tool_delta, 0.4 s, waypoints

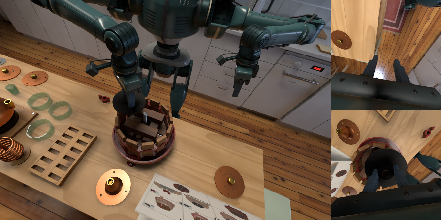R -80 406 343, 0 100 0, -50 0 87, 40. L 331 413 435, 19 98 -6, 34 0 94, 42. Base. Camera 653, 9 80 60, 99 -11 0

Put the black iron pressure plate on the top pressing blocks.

R462453513500501502461 L500500500500500500500 B500500500
